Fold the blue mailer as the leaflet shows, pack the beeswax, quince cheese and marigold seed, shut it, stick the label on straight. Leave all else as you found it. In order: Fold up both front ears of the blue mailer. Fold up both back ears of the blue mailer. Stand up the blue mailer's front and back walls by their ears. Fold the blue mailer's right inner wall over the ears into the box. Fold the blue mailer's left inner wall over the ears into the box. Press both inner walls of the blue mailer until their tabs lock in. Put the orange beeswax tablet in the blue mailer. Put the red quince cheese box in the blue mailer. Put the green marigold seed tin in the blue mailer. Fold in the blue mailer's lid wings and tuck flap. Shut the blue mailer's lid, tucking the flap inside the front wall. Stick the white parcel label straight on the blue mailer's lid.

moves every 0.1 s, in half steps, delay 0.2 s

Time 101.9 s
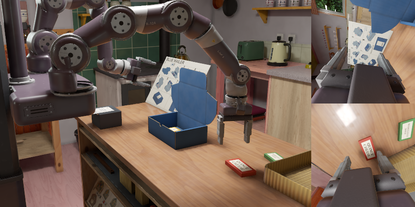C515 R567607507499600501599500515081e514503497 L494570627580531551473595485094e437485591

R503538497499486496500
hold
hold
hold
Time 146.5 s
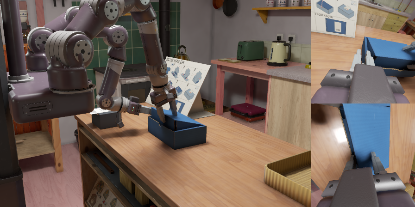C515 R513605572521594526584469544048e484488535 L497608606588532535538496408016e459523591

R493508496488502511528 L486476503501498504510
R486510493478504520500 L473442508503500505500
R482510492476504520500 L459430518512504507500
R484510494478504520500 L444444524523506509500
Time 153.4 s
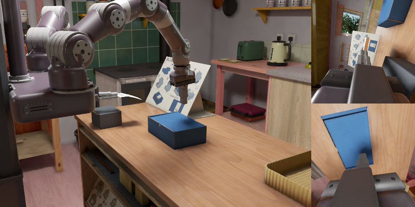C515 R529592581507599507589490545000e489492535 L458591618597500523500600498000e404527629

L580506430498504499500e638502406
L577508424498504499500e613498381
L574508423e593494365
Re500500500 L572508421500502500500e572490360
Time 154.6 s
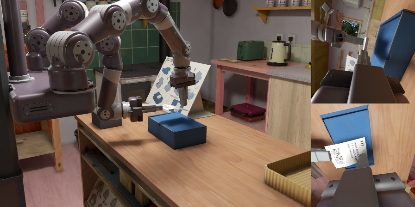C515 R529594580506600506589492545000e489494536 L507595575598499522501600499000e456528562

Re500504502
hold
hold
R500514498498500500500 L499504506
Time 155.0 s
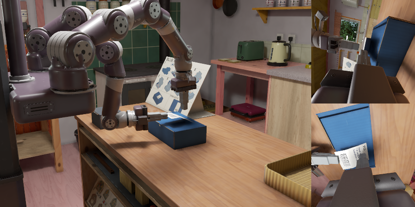C515 R530598581503600504589495545000e491498537 L510602572597500523500600500000e456534559

R502526500 L499508513
R504532501497500503500 L498516511500500502500
R504532499 L499520502497500505500
R501536498 L495522497493500512500
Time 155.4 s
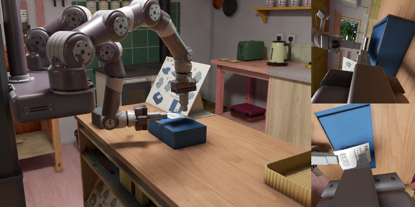C515 R530600580503600503589496545000e491501538 L510603573597500522500600500000e456535560

R500540498500500500500 L493520496492500518500
R498536499 L495512497495500514500
R498528499
L500502500
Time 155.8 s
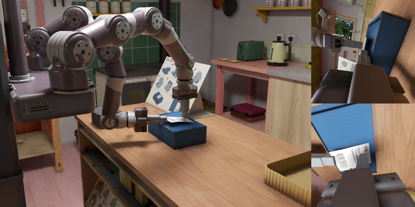C515 R530608580501600501589498545000e493508539 L510607574597509522492600496000e457534560

hold
L498502500498500500500
hold
hold
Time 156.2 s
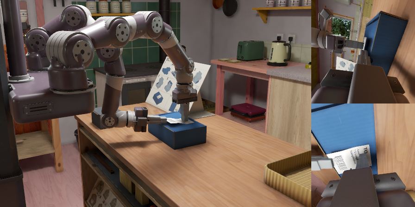C515 R530611580502600501589498545000e493510540 L510607574597511522490599495000e457533560

L498498500500500500514
L498496500
L498494500
L494496499
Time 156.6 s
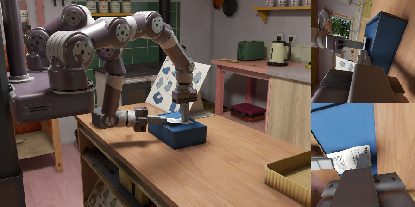C515 R530611580501600501589498545000e493510540 L510607574597512522489599495009e457532561

R498508500 L472498494
L450498496
L442492526497500505500
L448488558495500512500
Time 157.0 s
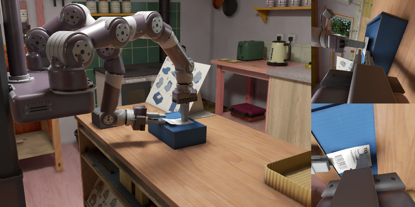C515 R530611580501600501589498545000e493511540 L507606573597512522489599494014e456531560

L468490549496500509500
hold
hold
L500502498
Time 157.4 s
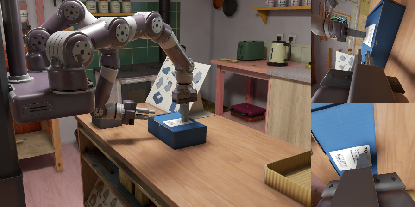C515 R530611580502600501589498545000e493511540 L497604581596518522483598492014e454526570

R498506499 L497500505
R498490500502500500500 L484488535499492506500
R493476497504500499500 L470476565499484515500
R467478483 L461470577500480516500
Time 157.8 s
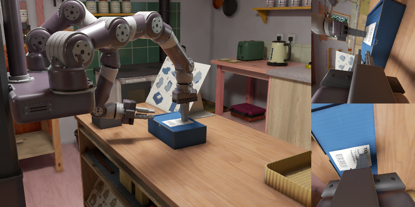C515 R530611580502600501589498545000e493511540 L497604581596518522483598492014e454526571

R441496469 L459468580500480516500
R453518474 L461468579500480516500
R481534490 L462468581498478519500
R498528499 L464468583496478519500
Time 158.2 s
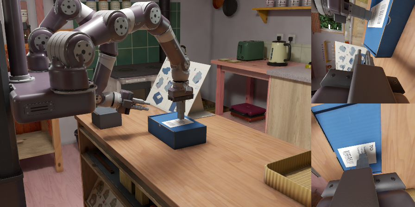C515 R524608577502600503589497545000e490501539 L490597597590529533473596488014e450514582

R500510498 L467472576497480515500
R500492498 L478484546498488509500
R495474495 L492494516
R469476481
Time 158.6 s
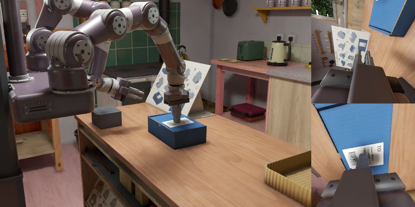C515 R522611576502600503589497545000e490503539 L482590613580540545464591482014e443499592

R443494468
R453520476
R481536490 L498502499
R497530497
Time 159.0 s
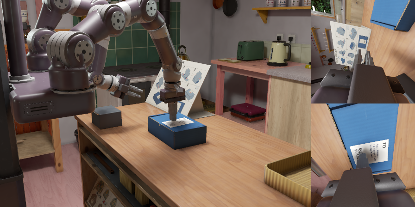C515 R516608573502600503589497545000e487496538 L481590616578542546463591481014e442497593

hold
hold
hold
hold
L502502500
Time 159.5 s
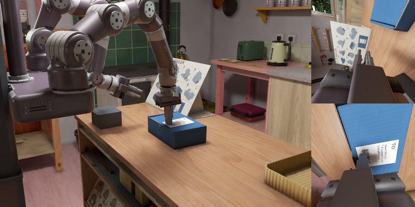C515 R513611572502600503589497545000e487498539 L481590616578542546463591481014e442498593

hold
L502502500
hold
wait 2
R500512498500506500500
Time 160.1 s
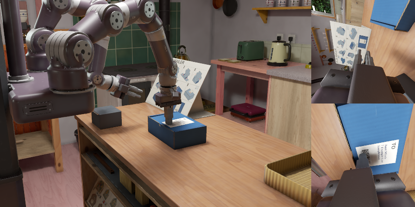C515 R513611572502600503589497545000e487498539 L481590616578542546463591481014e442498593

R500512498500514500500
hold
hold
hold
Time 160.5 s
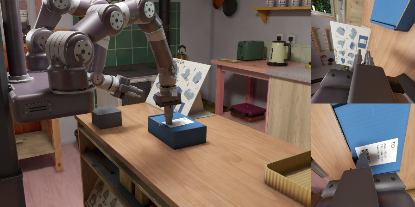C515 R513611572503600502592497540000e487498539 L481590616578542546463591481014e442498593

R500492498502500501540 L500502498500500500540
R499470496502500500540 L500502498500500500540
R498438492505494497540 L500500498500500500540
R497420480507488494540 L497500497500500500535
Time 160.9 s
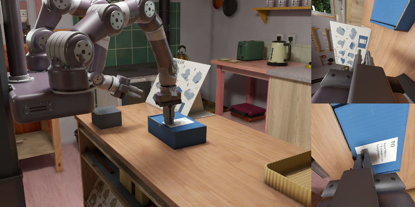C515 R514610572502600503592497540025e487497539 L482590616578542546463591481029e442498593

R501434452505490495530
R509458424503496495500
R514474410501498496500
R515480406501500496500
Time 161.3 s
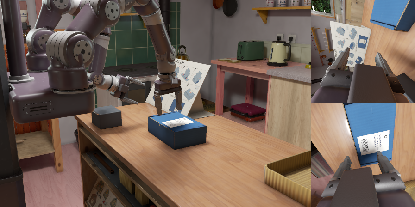C515 R514596565506600507589491545080e484484532 L481590616578542546463591481079e442498593

R512482405501500496500 L500500498
R512482403499500496500
R512482403499500496500
R512484411499500496500
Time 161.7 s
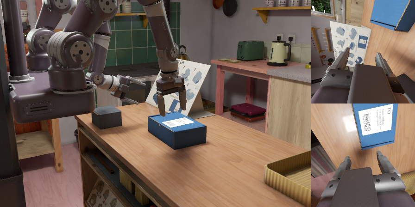C515 R517591546509599509588488545080e485474521 L482590616578542546463591481079e442498593

R507490443
R503498477498500499500
hold
hold
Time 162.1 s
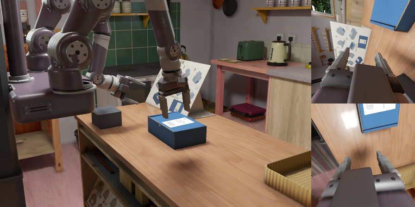C515 R518588531511599509588486545080e486469510 L482590616578542546463591481079e442498593

hold
hold
L497502497
L495502497
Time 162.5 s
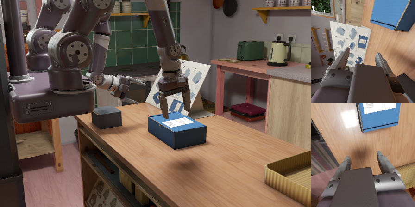C515 R519588531512599508588486545080e486469510 L482590616578542546463591481079e442497593

hold
hold
hold
hold
